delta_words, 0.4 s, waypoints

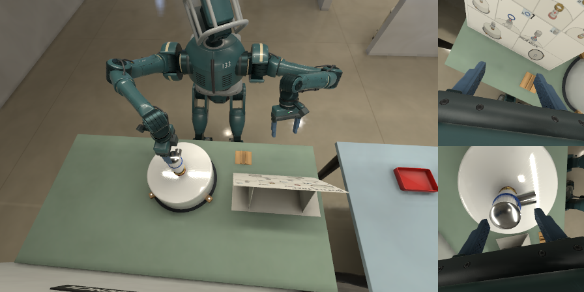R -216 710 370, 0 100 -1, 9 0 100, 77. L 253 708 454, 6 92 -40, -98 -2 -19, 83. Base. Camera 1736, -3 87 48, 100 3 0

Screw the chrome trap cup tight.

R left 10 up 40 away 80 tipaway 0 L right 0 cw 1 B500500500
